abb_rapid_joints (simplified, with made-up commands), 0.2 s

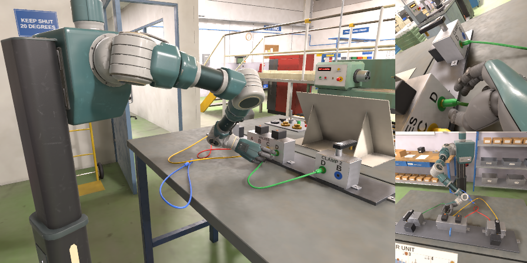R joints 76 21 -124 76 -146 102 37, 627 -243 58, 82 -39 -42, -44 -90 -2, 30, tips 15 24 124, 24 69 126, 7 69 126, -10 41 66, -21 39 60. Torso joints 807. Base. Camera -296 -661 415, 73 63 -26, 65 -76 -2
MoveAbsJ [76.1,21.1,-123.6,76.3,-145.5,101.7,36.7], v10, fine, tool0;
g_MoveTo 29.7;
Set_thumb [15.0,24.2,124.4];
Set_index [23.9,69.0,125.5];
Set_middle [6.7,68.8,125.7];
Set_ring [-10.0,40.5,65.9];
Set_little [-20.7,39.1,60.1];
Set_torso [807.1];
Set_base [0.0,0.0,0.0];

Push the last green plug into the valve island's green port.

MoveAbsJ [76.3,21.4,-123.5,77.2,-145.3,102.1,36.8], v20, fine, tool0;
g_MoveTo 29.9;
Set_thumb [14.7,24.6,124.3];
Set_index [23.8,68.4,125.4];
Set_middle [6.6,68.9,125.7];
Set_ring [-10.0,40.7,65.3];
Set_little [-20.6,39.3,60.6];
